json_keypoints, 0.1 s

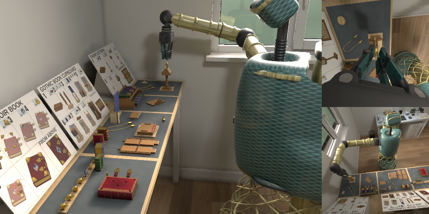R 745 -503 215, 1 0 -100, -99 11 -1, 15. Base. Camera -57 1329 658, 39 -85 -36, -91 -42 -1
{"arm": {"points": [743.4, -502.5, 335.4, 762.0, -504.5, 215.6, 727.3, -500.8, 215.2]}, "base": [0.0, 0.0, 0.000]}

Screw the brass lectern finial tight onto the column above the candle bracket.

{"arm": {"points": [740.1, -500.9, 336.8, 760.1, -503.4, 217.2, 725.4, -499.7, 216.4]}}
